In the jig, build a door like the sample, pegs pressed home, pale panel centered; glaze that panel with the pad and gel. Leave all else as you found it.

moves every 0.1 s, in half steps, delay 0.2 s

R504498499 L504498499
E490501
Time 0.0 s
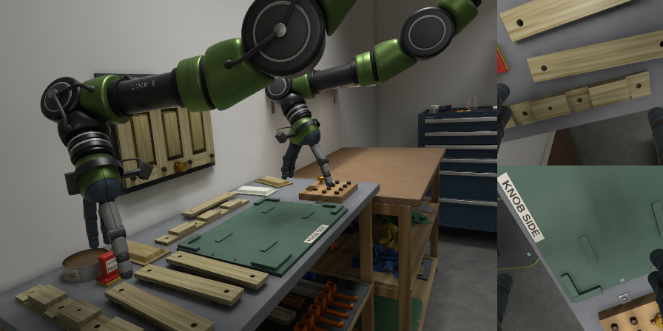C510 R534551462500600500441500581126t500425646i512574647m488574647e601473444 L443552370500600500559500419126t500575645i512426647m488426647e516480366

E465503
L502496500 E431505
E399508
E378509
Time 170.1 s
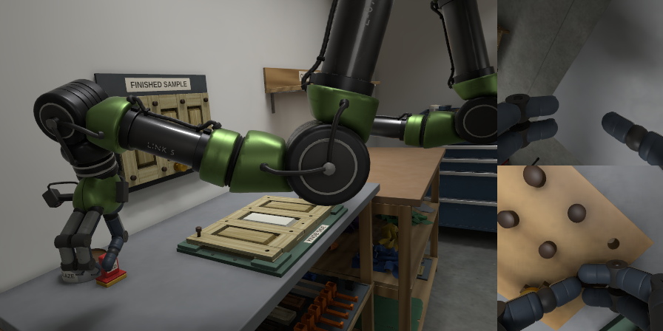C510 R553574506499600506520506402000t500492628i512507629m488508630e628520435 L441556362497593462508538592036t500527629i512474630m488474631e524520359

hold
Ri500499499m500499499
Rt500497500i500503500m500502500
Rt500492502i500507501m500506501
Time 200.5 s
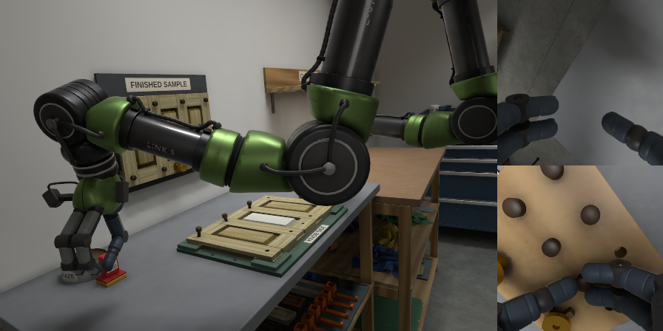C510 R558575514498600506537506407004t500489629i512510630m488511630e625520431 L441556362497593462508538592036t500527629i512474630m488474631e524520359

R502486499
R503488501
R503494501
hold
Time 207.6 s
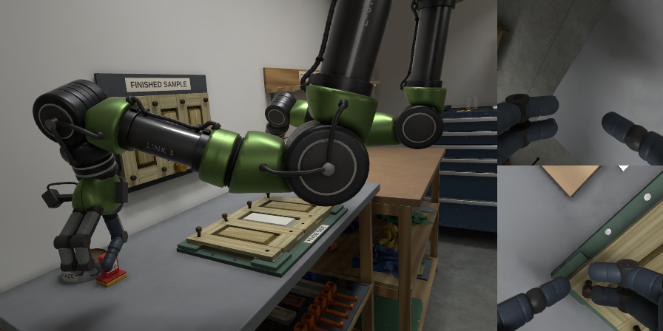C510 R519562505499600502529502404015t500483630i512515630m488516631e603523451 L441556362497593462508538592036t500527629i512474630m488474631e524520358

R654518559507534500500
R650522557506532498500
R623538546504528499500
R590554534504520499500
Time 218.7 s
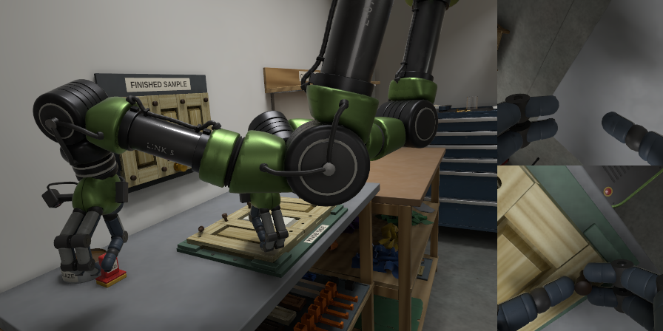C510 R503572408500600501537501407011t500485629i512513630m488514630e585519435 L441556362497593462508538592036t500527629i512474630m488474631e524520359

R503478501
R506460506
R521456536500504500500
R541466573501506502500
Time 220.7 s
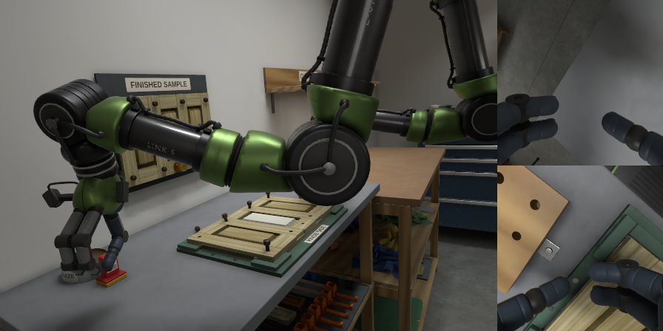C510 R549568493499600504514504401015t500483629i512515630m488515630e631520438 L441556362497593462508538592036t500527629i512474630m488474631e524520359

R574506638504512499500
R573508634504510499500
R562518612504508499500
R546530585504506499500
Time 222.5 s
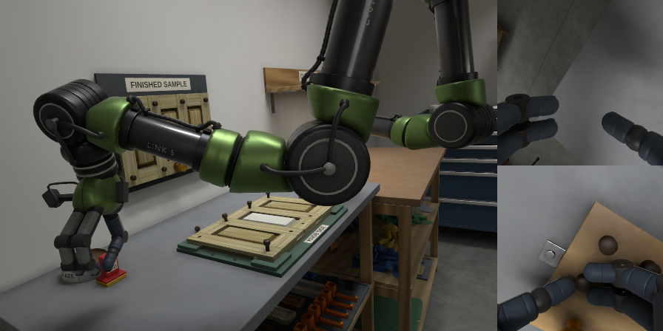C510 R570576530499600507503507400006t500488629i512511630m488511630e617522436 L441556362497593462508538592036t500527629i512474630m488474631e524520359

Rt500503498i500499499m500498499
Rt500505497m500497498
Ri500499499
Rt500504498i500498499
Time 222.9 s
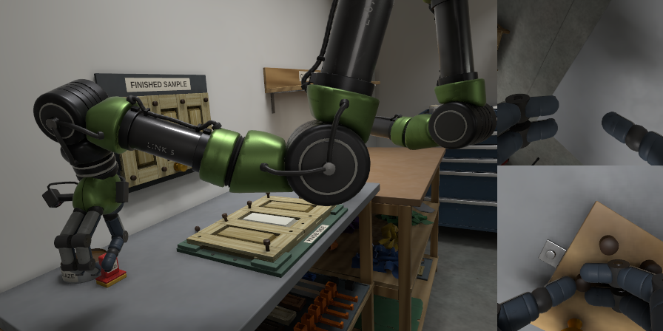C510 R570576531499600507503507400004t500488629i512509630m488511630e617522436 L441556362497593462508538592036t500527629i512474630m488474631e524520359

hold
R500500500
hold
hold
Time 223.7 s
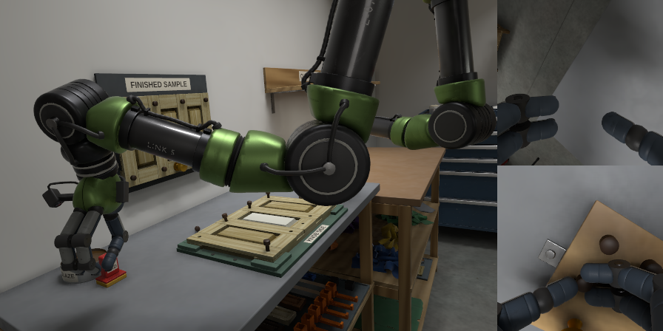C510 R570576531499600507503507400003t500489628i512509630m488511630e617522436 L441556362497593462508538592036t500527629i512474630m488474631e524520359

hold
R502498499
hold
R502496499
R502492499
R502488499
R502486499
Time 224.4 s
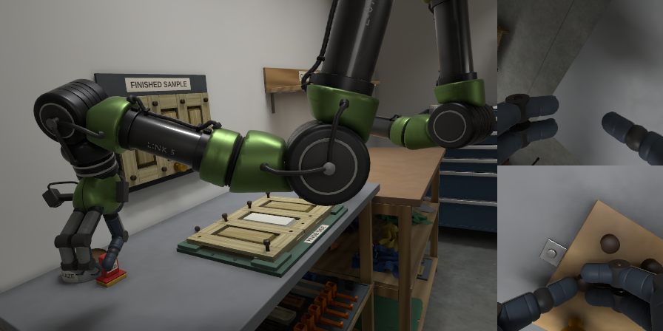C510 R569575531499600507503507400003t500490628i512509630m488511630e617522436 L441556362497593462508538592036t500527629i512474630m488474631e524520359

R502488499
R502490499
hold
R503496501
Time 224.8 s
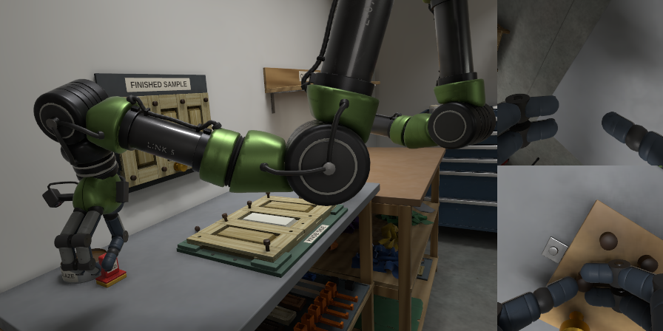C510 R569574531499600507503507400003t500490628i512509630m488511630e617522436 L441556362497593462508538592036t500527629i512474630m488474631e524520359

hold
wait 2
R502494499
R502490499
R502486499497500499500
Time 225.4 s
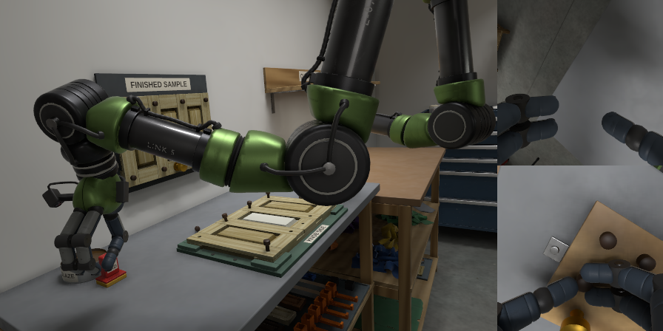C510 R570573531499600507503507400003t500490628i512509630m488511630e616522436 L441556362497593462508538592036t500527629i512474630m488474631e524520359

R500486500493500500500
R497488502493500500500
R494492506
R493498507497500499500
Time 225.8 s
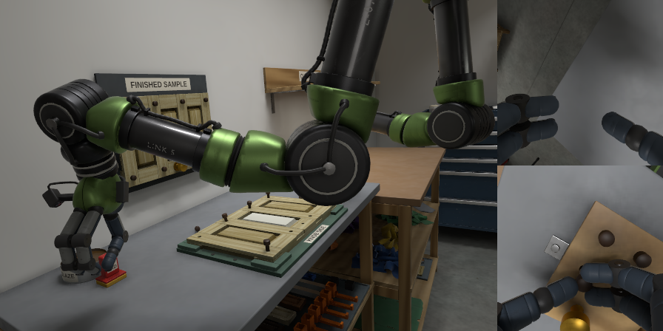C510 R569571531500600504503504400003t500490628i512509630m488511630e615522438 L441556362497593462508538592036t500527629i512474630m488474631e524520359

R492502505
R495506503
R498508501
R500508500
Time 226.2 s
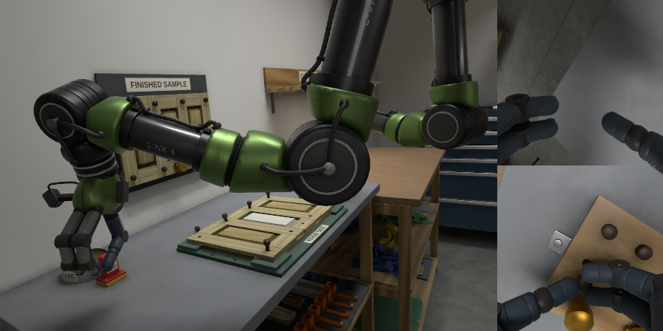C510 R568570532500600503503503400003t500490628i512509630m488511630e614523440 L441556362497593462508538592036t500527629i512474630m488474631e524520359

R502508499
R502508499
R502508499
hold
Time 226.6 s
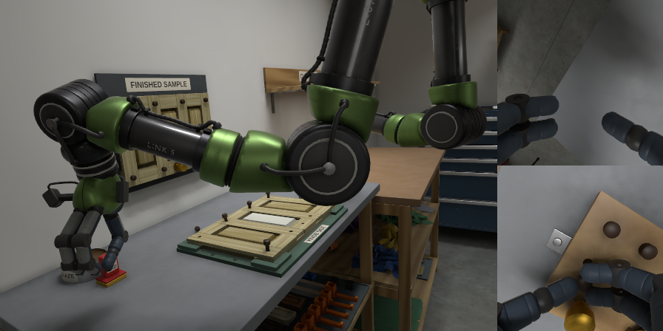C510 R568572532500600503503503400003t500490628i512509630m488511630e614523440 L441556362497593462508538592036t500527629i512474630m488474631e524520359

R502502499
R503486501
R500466493
R487456466500498500500t500502499m500498499
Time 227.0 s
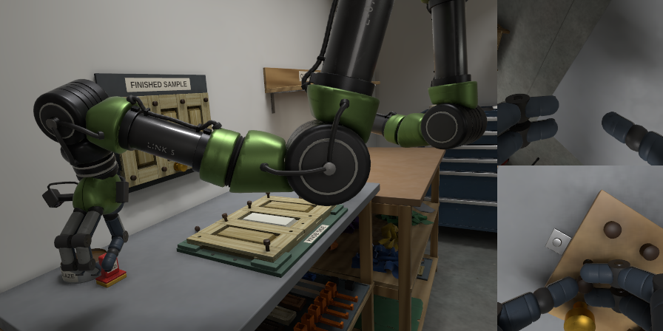C510 R567572532500600503503503400003t500490628i512509630m488510629e614523440 L441556362497593462508538592036t500527629i512474630m488474631e524520359

R469458427500494500500t500501500i500499500
R449472390500492500500
R439486368500490500500t500502499i500499499
R435496358498490501500i500498499
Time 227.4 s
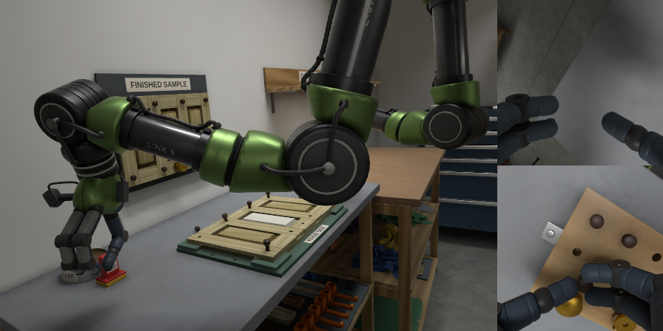C510 R564566525500600503505503400003t500490628i512509630m488511630e619522437 L441556362497593462508538592036t500527629i512474630m488474631e524520359

R433500355498490501500t500503499m500497499
R432500356498490501500
R432500356498490501500
R433500355496490501500i500497499
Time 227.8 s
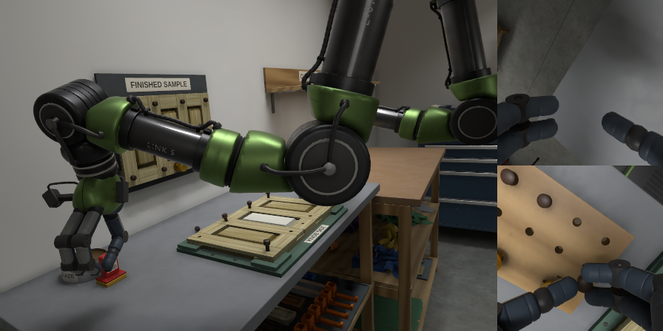C510 R552564500500600503511503401003t500490628i512509630m488511630e629521438 L441556362497593462508538592036t500527629i512474630m488474631e524520359

R432500353496488501500t500503498
R432500353496488501500
R431500354497488499500
R432500353497490499500
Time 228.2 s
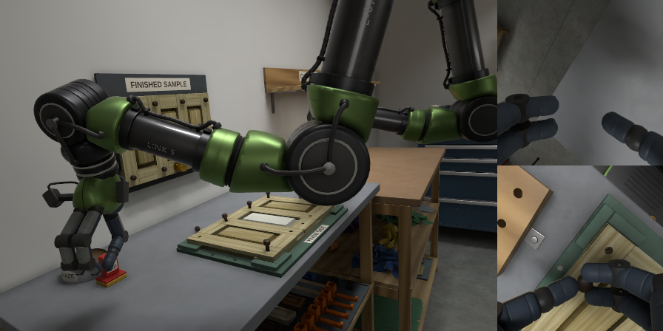C510 R540564475500600503517503402003t500490629i512509630m488511630e628521447 L441556362497593462508538592036t500527629i512474630m488474631e524520359

R429498353497490499500
R432500353496490501500
R435500361496490501500
R446504382497492499500
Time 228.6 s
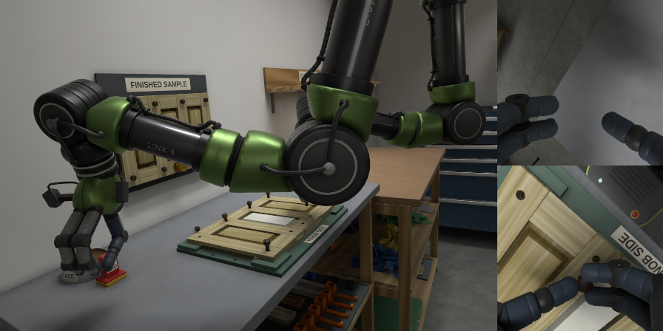C510 R530565453500600503523503403003t500490628i512509630m488511630e618523450 L441556362497593462508538592036t500527629i512474630m488474631e524520359

R459504412497494499500
R476504449
Rt500503499
R499500496t500502499i500498499
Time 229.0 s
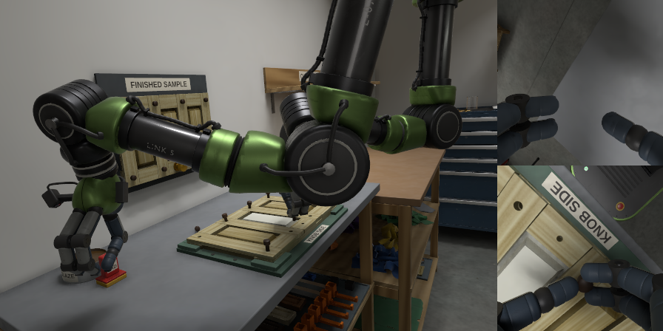C510 R519565430500600502528502404003t500490628i512509630m488511630e602523446 L441556362497593462508538592036t500527629i512474630m488474631e524520359

hold
hold
R502508506
R500518512
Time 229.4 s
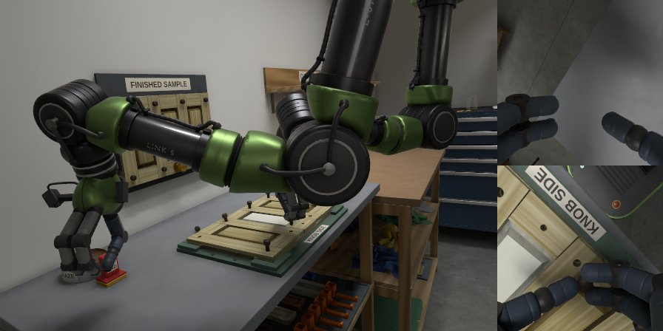C510 R518565429500600501528501404003t500490629i512509630m488511630e602523445 L441556362497593462508538592036t500527629i512474630m488474631e524520359

R502524513
R504522509
R503518505
R503512501
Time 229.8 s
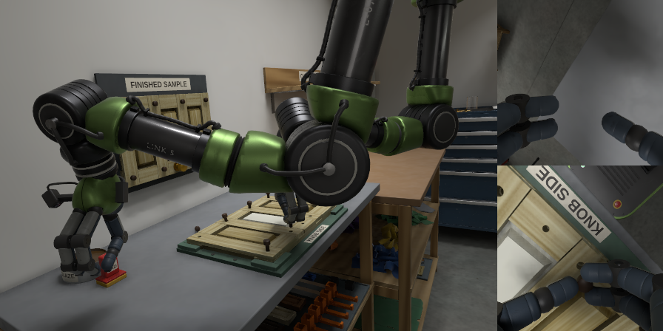C510 R518568430500600501528501404003t500490629i512509630m488510630e602523446 L441556362497593462508538592036t500527629i512474630m488474631e524520359

R503510501
R502508499
R503508501
R503506501
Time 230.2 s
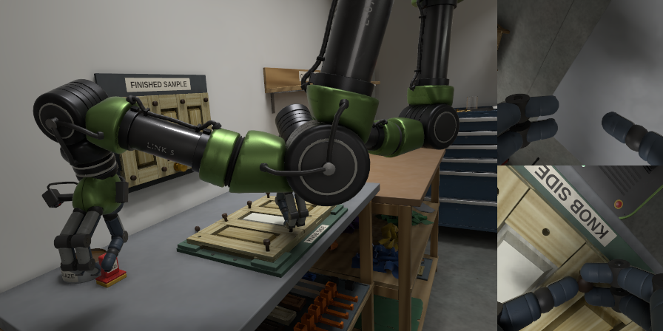C510 R518571431500600501528501404003t500490629i512509630m488510630e603523446 L441556362497593462508538592036t500527629i512474630m488474631e524520359

R503504501
hold
hold
Rt500503499
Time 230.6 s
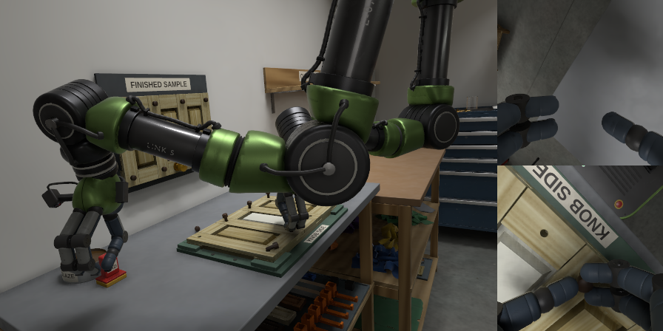C510 R518572431500600501528501404003t500490628i512509630m488510630e603523446 L441556362497593462508538592036t500527629i512474630m488474631e524520359

R503494501i500498499
R503486501m500497499
R503478498
R502474496t500502499
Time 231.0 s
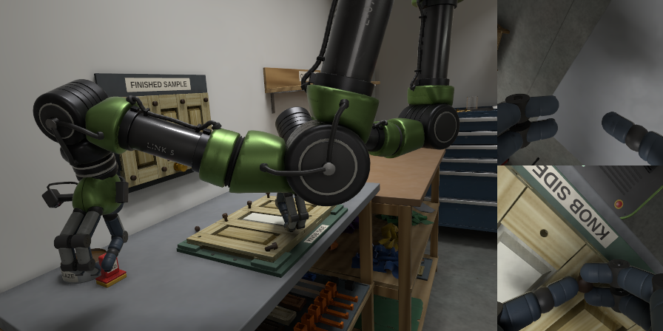C510 R518572431500600501528501404002t500490629i512509630m488510630e603523446 L441556362497593462508538592036t500527629i512474630m488474631e524520359

R503472491
R504472488
R503478491
R504490495
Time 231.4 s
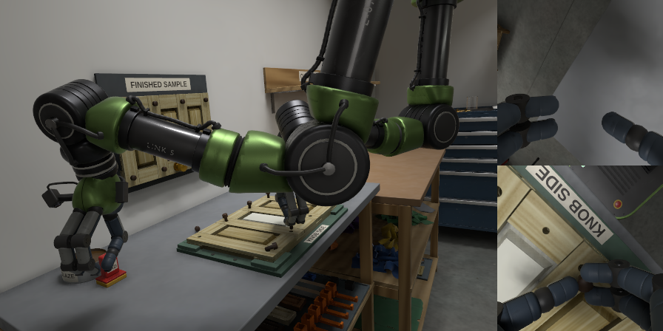C510 R518568430500600501528501404003t500490629i512509630m488510631e602523446 L441556362497593462508538592036t500527629i512474630m488474631e524520359

hold
hold
hold
R502504506
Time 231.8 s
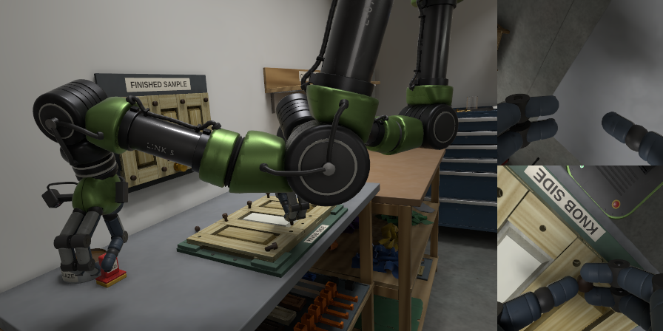C510 R518566429500600501528501404003t500490629i512509630m488510631e602523445 L441556362497593462508538592036t500527629i512474630m488474631e524520359

R500510512
R502516513
R502518511
R502516506
R501512502
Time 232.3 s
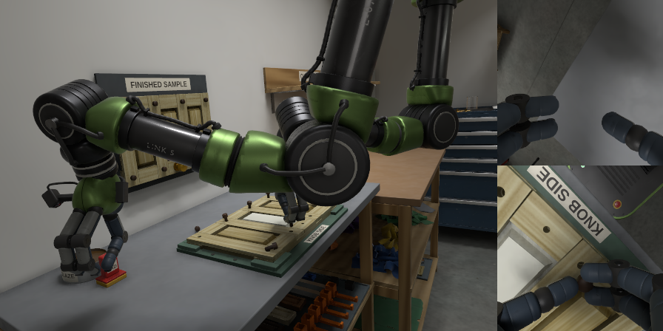C510 R518567430500600501528501404003t500490629i512509630m488510631e602523446 L441556362497593462508538592036t500527629i512474630m488474631e524520359

R503510501
R503508501
R503508501
R503506501
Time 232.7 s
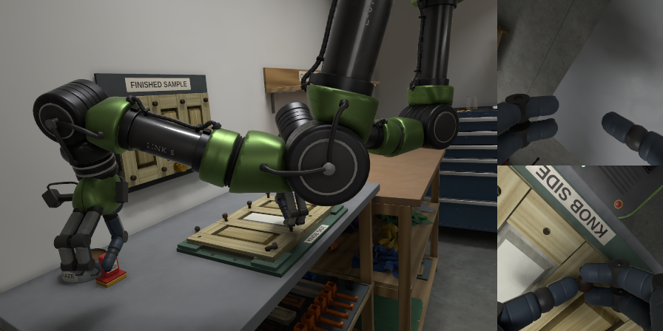C510 R518570431500600501528501404003t500490629i512509630m488510631e603523446 L441556362497593462508538592036t500527629i512474630m488474631e524520359

R503504501
hold
hold
hold
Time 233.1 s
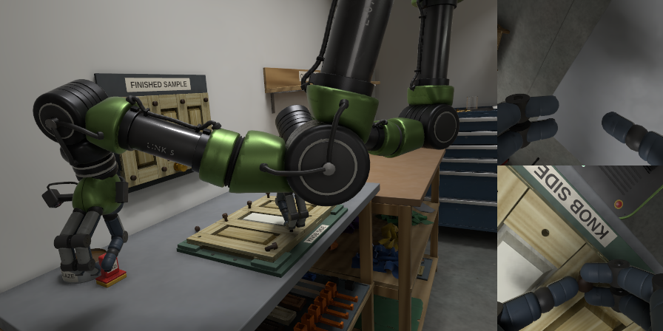C510 R518571431500600501528501404003t500490629i512509630m488510631e603523446 L441556362497593462508538592036t500527629i512474630m488474631e524520359

Rt500501499i500499500m500498499
Rt500501500i500499500m500499500
Rt500498500i500502500m500502500
Rt500497500i500503500m500503500
Rt500496500i500505500m500504500
Rt500495500i500506500m500505500
R503500501
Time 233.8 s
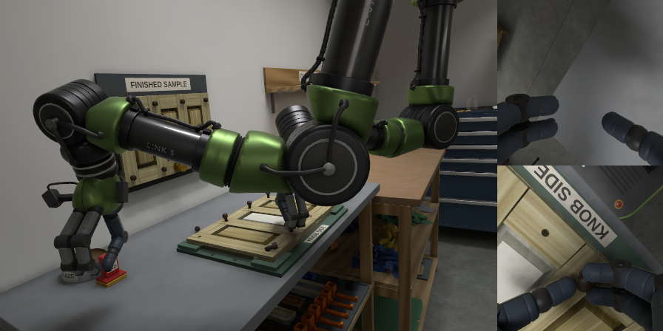C510 R518571431500600501528501404007t500487629i512511631m488512631e603523446 L441556362497593462508538592036t500527629i512474630m488474631e524520359

Rm500502500
R503488501i500501500
R503468501
R515456519501504502500
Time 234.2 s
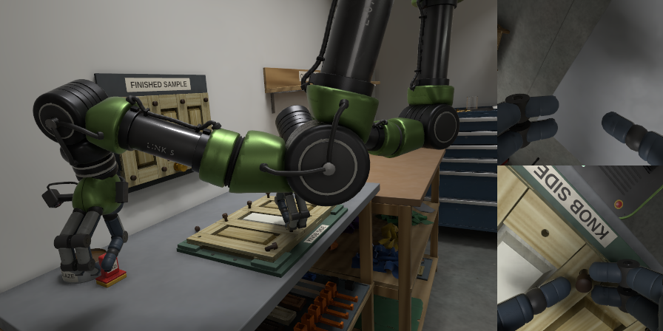C510 R518571431500600501528501404016t500483629i512516631m488516631e603523446 L441556362497593462508538592036t500527629i512474630m488474631e524520359

R536462555501512502500
R562478594503522501500
R579494620503528501500
R587504632503530501500
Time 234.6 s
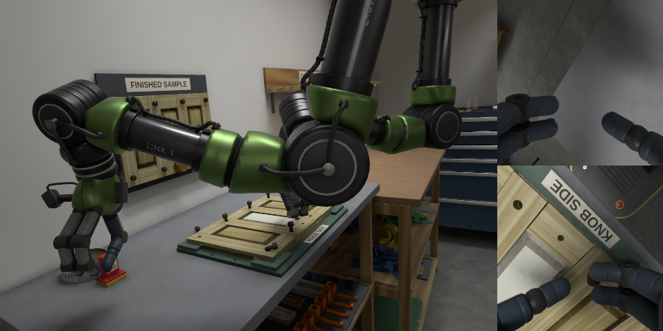C510 R521565436499600501525501403016t500483629i512516631m488516631e605523447 L441556362497593462508538592036t500527629i512474630m488474631e524520359

R588508634503530501500
R588508634504532499500
R588508634504532499500
R588510634504532499500
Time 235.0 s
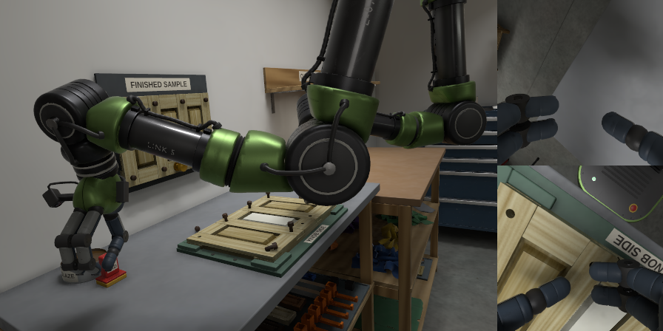C510 R538566461499600502504502400016t500483629i512516631m488516631e624522450 L441556362497593462508538592036t500527629i512474630m488474631e524520359

R588510634504530499500
R588510634506532498500
R588510634506532498500
R586510635506532498500
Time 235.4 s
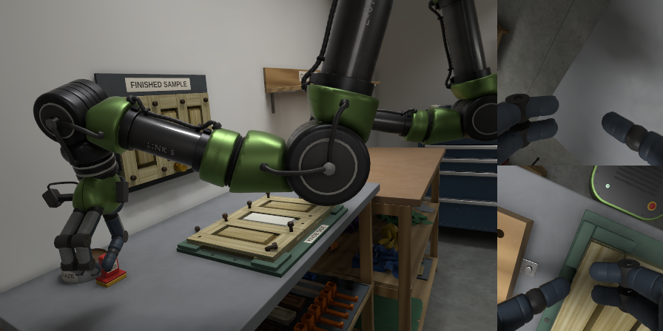C510 R551567482500600503488503401016t500483629i512516631m488516631e632520445 L441556362497593462508538592036t500527629i512474630m488474631e524520359

R586512635504530499500
R579516623504528499500
R564526601506522498500
R542534568504516499500
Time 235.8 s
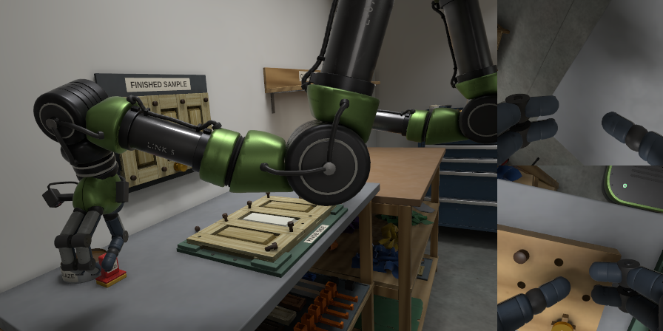C510 R567569508502600505467505406016t500483629i512516631m488516631e627520433 L441556362497593462508538592036t500527629i512474630m488474631e524520359

R523540535
R509532513
R504520502
hold
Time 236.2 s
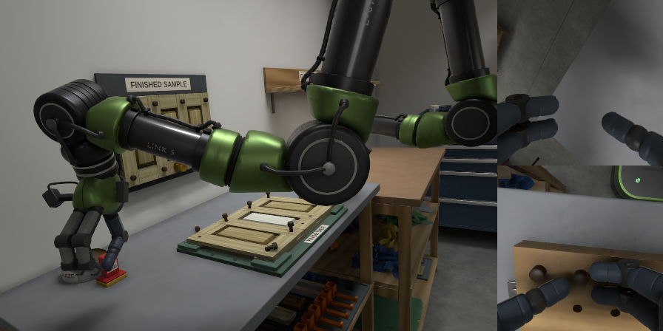C510 R573575516502600506461506408016t500483629i512516631m488516631e623521433 L441556362497593462508538592036t500527629i512474630m488474631e524520359

R502504499502500499500
hold
hold
hold
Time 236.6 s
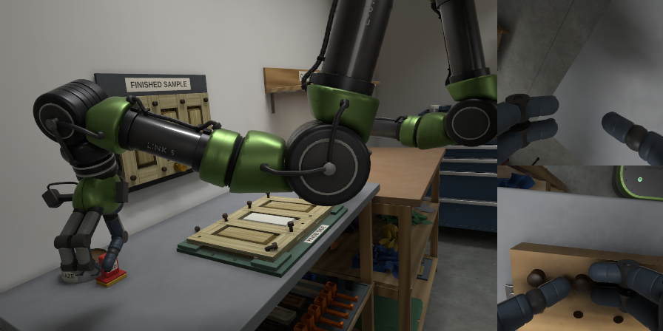C510 R573576516502600507461507408015t500483629i512516630m488516630e623521433 L441556362497593462508538592036t500527629i512474630m488474631e524520359

R501504502t500504501i500496501m500496501
hold
Rt500505501i500496501m500496501
R501504502t500505500i500495500m500495500
Rt500505500i500495500m500495500
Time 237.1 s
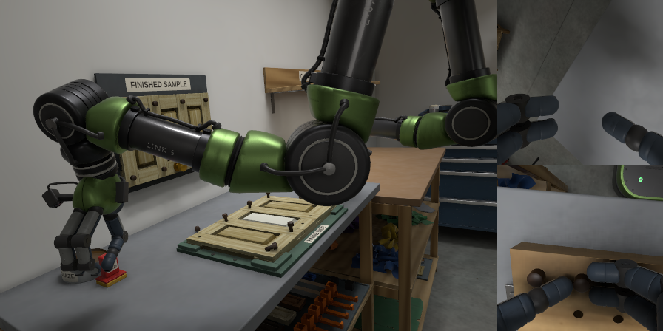C510 R573576516503600507461507408010t500486630i512513630m488513630e623521433 L441556362497593462508538592036t500527629i512474630m488474631e524520359

Rt500500499i500498500m500498500
Rt500502499i500499499m500499499
R502502499t500504497i500498498m500498498
hold
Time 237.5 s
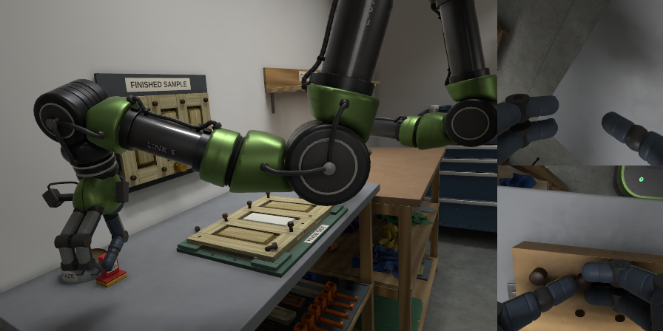C510 R573576517503600507461507408004t500489630i512510631m488510631e623521433 L441556362497593462508538592036t500527629i512474630m488474631e524520359

Rt500505498
R503500501t500504498
R503498501
hold
